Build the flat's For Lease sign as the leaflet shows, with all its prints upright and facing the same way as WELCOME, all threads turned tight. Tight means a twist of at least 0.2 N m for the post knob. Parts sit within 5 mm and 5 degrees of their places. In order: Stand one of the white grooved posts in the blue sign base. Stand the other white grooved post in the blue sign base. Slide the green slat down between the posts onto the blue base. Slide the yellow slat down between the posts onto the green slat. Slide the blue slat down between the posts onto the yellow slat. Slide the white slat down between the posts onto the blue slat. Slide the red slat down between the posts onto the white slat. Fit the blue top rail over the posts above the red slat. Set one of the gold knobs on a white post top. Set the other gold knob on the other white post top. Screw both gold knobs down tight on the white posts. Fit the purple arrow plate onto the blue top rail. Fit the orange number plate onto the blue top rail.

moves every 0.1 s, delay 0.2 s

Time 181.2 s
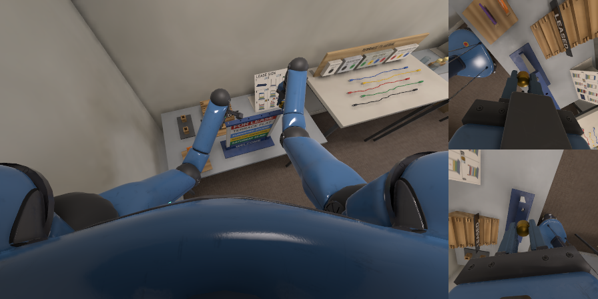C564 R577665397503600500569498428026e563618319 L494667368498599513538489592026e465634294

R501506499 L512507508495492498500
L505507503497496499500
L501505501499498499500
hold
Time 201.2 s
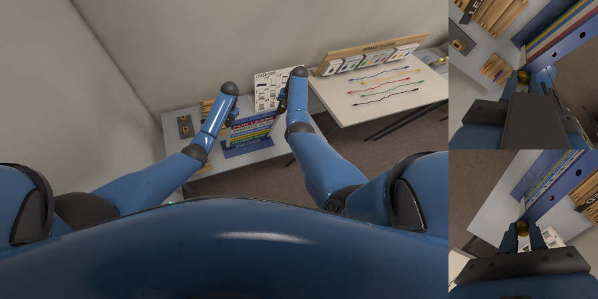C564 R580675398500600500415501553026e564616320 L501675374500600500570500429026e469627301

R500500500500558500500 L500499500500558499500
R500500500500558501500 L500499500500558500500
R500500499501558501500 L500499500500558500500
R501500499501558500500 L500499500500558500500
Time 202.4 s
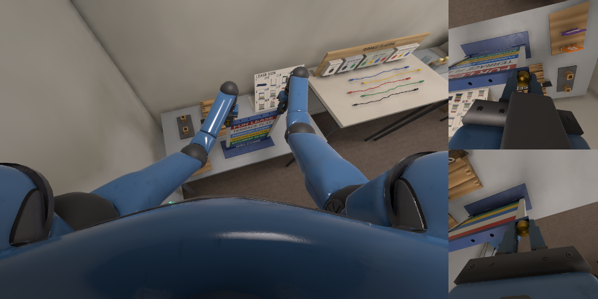C564 R580675398500600500600500506026e565616320 L501675374500600500401500516037e469627302

hold
hold
L500500500
hold
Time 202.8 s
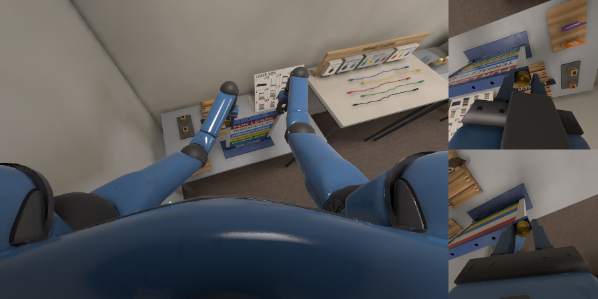C564 R580676398500600500600500506037e565616319 L501675374500600500401500516037e469626302

hold
R500499499500475500500 L500500499500476500500
R500499500500450500500 L500500500500451500500
R500500500500443500500 L500500500500443500500
R500500500500443500500 L500499500500442500500
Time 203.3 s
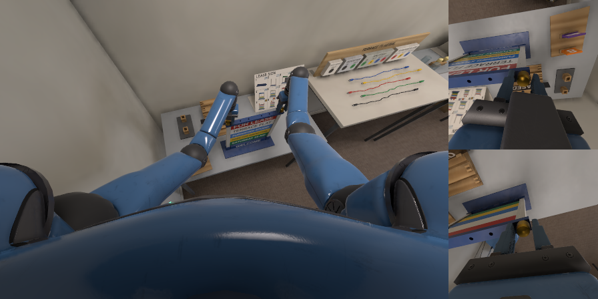C564 R580675398500600500586500552037e565616320 L501675374500600500405500469037e469626302

R500500499500442500500 L500499499500442500500
R500499499500442500500 L500500499500442500500
R500499500500442500500 L500500500500442500500
R500499500500442500500 L500499500500442500500
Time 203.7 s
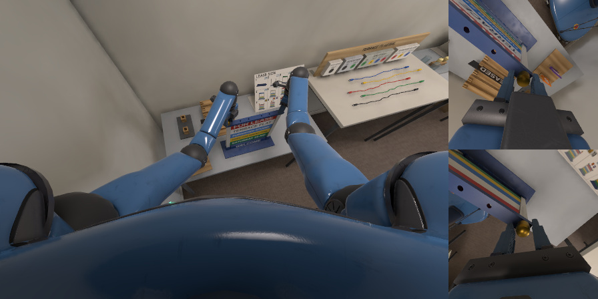C564 R580675398500600500525500597037e565617319 L501675374500600500454500411037e469627302

R500499500500442500500 L500499500500442500500
R500500500500442500500 L500500500499442500500
R500500500500442500500 L500500500499443500500
R500499499500442500500 L499499499500442500500
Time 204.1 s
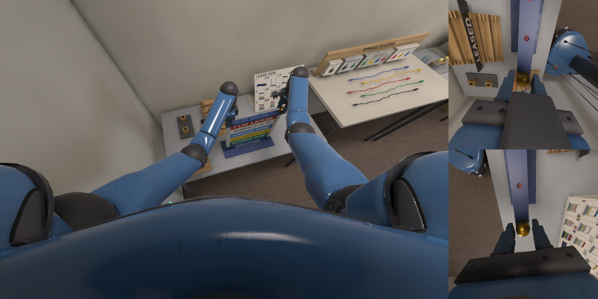C564 R580675398500600500441500581037e565616320 L501675374500600500540500408037e469626302

R500499499500442500500 L499500499500442500500
R500500499500442500500 L500500500500442500500
R500499500500442499500 L500499500500442500500
R500499500500442499500 L500499499500442500500
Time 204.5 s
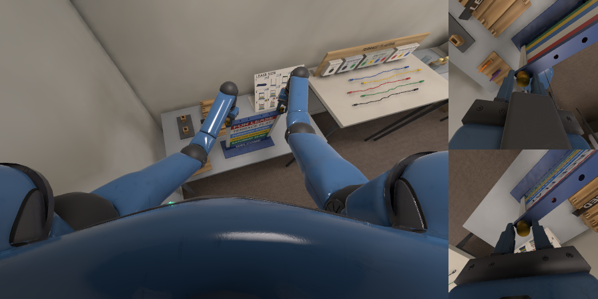C564 R580675398500600500400500505037e565616320 L501675374500600500596500473037e469627302

R499500500500442500500 L500500500499442500500
R499500500500442500500 L500500500500442500500
R500499500500442500500 L500499500500442500500
R500499499500442500500 L500500499500442500500
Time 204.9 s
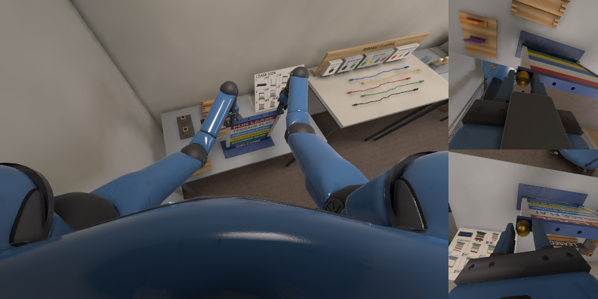C564 R580675398500600500433500425037e564617319 L501675374500600500582500558037e469627302

R500499499500442500500 L500499500500442500500
R500500500500442500500 L500500500500443500500
R500500500500442500500 L500500500500443500500
R500499500500442500500 L500500499500442500500
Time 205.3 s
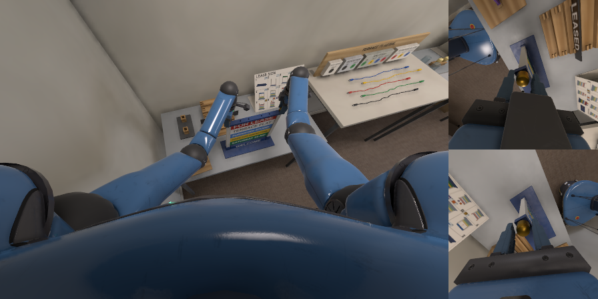C564 R580675398500600500516500401037e565616320 L501675374500600500507500600037e469626302

R500499500500442499500 L500499499500442500500
R500499499500447500463 L500499499500446500463
R500500499500467500500 L500499500500467500500
L500500500500489500500
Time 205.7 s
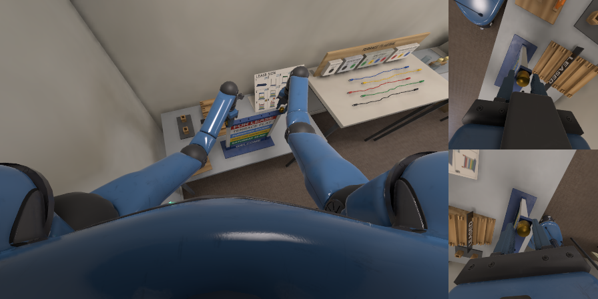C564 R580675398500600500585500448037e565616320 L501675374500600500429500570037e469627302

L500500500500498500500
R500500500500500500500
hold
hold
